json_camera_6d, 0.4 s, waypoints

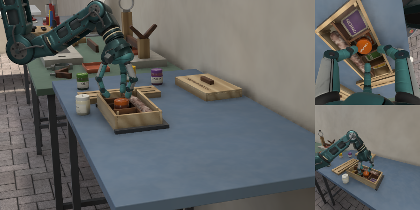R -115 -40 1583, 3 96 28, -75 -17 64, 55, tips 0 -36 152, 31 18 153, -31 18 152. Base. Camera 491, -2 -96 -28
{"arm": {"position": [-0.115, -0.040, 1.583], "rotation": [-0.665, 0.229, -0.711, -0.747, -0.171, 0.643], "gripper": 0.055, "thumb": [0.000, -0.036, 0.152], "index": [0.031, 0.018, 0.153], "middle": [-0.031, 0.018, 0.152]}, "base": [0.000, 0.000, 0.000]}

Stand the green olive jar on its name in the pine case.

{"arm": {"position": [-0.171, -0.086, 1.704], "rotation": [-0.356, 0.270, -0.895, -0.934, -0.085, 0.346], "gripper": 0.055, "thumb": [0.000, -0.036, 0.152], "index": [0.031, 0.018, 0.153], "middle": [-0.031, 0.018, 0.152]}, "base": [0.000, 0.000, 0.000]}
